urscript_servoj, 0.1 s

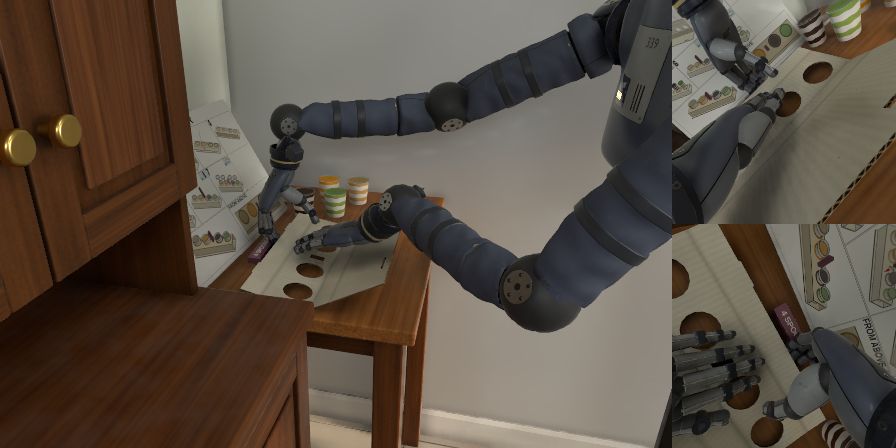R joints 60 11 -41 38 41 -80 -8, 655 -198 840, -45 -18 -88, 81 33 -48, 72, tips 15 3 125, 21 91 126, 4 89 125, -12 90 122, -28 92 108. L joints 31 -1 -58 76 2 -52 40, 542 -134 792, 12 -15 -98, -90 41 -17, 30, tips 55 -104 74, 27 -143 97, 4 -153 102, -17 -142 101, -40 -123 85. Torso joints 739. Base. Camera 394 803 1302, 16 -90 -40, -99 -17 -1
servoj([1.0386, 0.1906, -0.7127, 0.6621, 0.7090, -1.3969, -0.1344]) # right
rq_move(63) # right
set_thumb([0.015, 0.003, 0.125]) # right
set_index([0.021, 0.091, 0.126]) # right
set_middle([0.004, 0.089, 0.125]) # right
set_ring([-0.012, 0.090, 0.122]) # right
set_little([-0.028, 0.092, 0.108]) # right
servoj([0.5406, -0.0202, -1.0048, 1.3186, 0.0293, -0.9126, 0.6902]) # left
rq_move(176) # left
set_thumb([0.055, -0.104, 0.074]) # left
set_index([0.027, -0.143, 0.097]) # left
set_middle([0.004, -0.153, 0.102]) # left
set_ring([-0.017, -0.142, 0.101]) # left
set_little([-0.040, -0.123, 0.085]) # left
set_torso([0.739])
set_base([0.000, 0.000, 0.0000])

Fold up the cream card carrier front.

servoj([1.0458, 0.1745, -0.7143, 0.6068, 0.7082, -1.3659, -0.1548]) # right
rq_move(61) # right
set_thumb([0.015, 0.003, 0.124]) # right
set_middle([0.004, 0.091, 0.125]) # right
set_ring([-0.012, 0.092, 0.122]) # right
set_little([-0.028, 0.093, 0.108]) # right
servoj([0.5576, -0.0284, -1.0430, 1.2204, 0.0253, -0.8274, 0.7325]) # left
rq_move(177) # left
set_ring([-0.017, -0.145, 0.097]) # left
set_base([0.000, 0.000, -0.0003])
